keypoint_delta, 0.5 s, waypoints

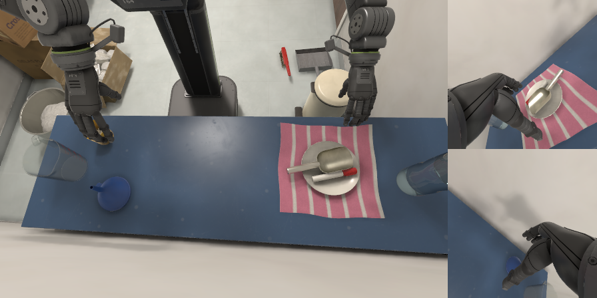R -274 413 223, 0 100 0, -6 0 -100, 81, tips 13 -10 103, 18 89 104, 3 90 105, -11 90 102, -24 88 86. L 274 583 309, -1 98 -21, 5 21 98, 81, tips 13 10 103, 18 -89 104, 4 -89 105, -11 -90 103, -24 -88 86. Camera 750, -9 94 33, 100 9 0

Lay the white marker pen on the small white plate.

done
